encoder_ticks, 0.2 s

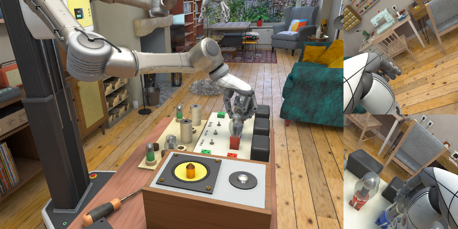R joints 39 45 -51 85 27 -60 61, 738 -320 133, 0 0 -100, 98 -18 0, 25, tips 15 29 134, 26 71 136, 6 70 135, -11 46 60. L joints 58 46 -45 115 44 -95 65, 677 167 397, 0 0 -100, -100 0 0, 104, tips 9 10 133, 25 -112 135, 7 -113 135, -11 -113 131. Torso joints 858. Camera 607 -1113 488, -11 91 -40, 99 9 -5
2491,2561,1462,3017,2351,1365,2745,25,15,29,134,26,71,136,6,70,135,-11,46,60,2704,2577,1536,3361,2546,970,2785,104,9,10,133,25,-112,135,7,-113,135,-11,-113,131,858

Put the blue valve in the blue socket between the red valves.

2489,2560,1462,3018,2349,1363,2748,12,15,32,134,26,69,135,7,70,134,-11,45,61,2705,2576,1536,3360,2546,970,2785,104,9,10,133,25,-112,135,7,-113,135,-11,-113,131,858
